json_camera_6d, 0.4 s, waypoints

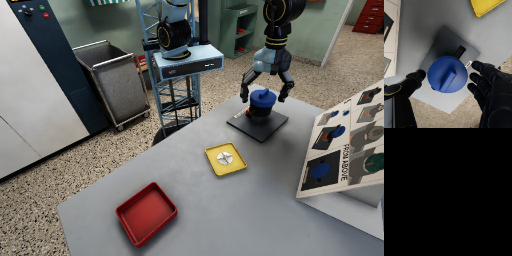R 269 -124 668, 6 74 67, -95 -15 26, 105, tips 0 -65 176, 30 62 178, 0 63 178, -30 62 178. Camera 505, -6 -74 -67
{"arm": {"position": [0.269, -0.124, 0.668], "rotation": [-0.294, 0.654, -0.697, -0.953, -0.152, 0.260], "gripper": 0.105, "thumb": [0.000, -0.065, 0.176], "index": [0.030, 0.062, 0.178], "middle": [0.000, 0.063, 0.178], "ring": [-0.030, 0.062, 0.178]}}

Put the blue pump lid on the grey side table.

{"arm": {"position": [0.269, -0.125, 0.668], "rotation": [-0.695, 0.513, -0.504, -0.717, -0.431, 0.548], "gripper": 0.097, "thumb": [0.000, -0.060, 0.176], "index": [0.030, 0.057, 0.178], "middle": [0.000, 0.058, 0.178], "ring": [-0.030, 0.057, 0.178]}}
